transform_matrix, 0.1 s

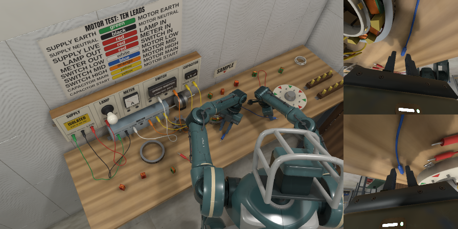R 603 -151 24, -4 -48 -88, 100 -6 -1, 26. L 477 117 43, -41 22 -88, -47 -88 0, 26. Base. Camera -289 321 1288, 56 6 -83, 9 -100 -1
right matrix: 0.045 0.998 -0.036 0.603 0.877 -0.057 -0.478 -0.151 -0.479 -0.010 -0.878 0.024; gripper: 0.026
left matrix: 0.779 -0.472 -0.412 0.477 -0.416 -0.882 0.223 0.117 -0.468 -0.002 -0.884 0.043; gripper: 0.026
base: 0.000 0.000 0.000

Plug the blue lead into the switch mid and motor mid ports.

right matrix: 0.044 0.998 -0.035 0.603 0.877 -0.056 -0.478 -0.154 -0.479 -0.010 -0.878 0.020
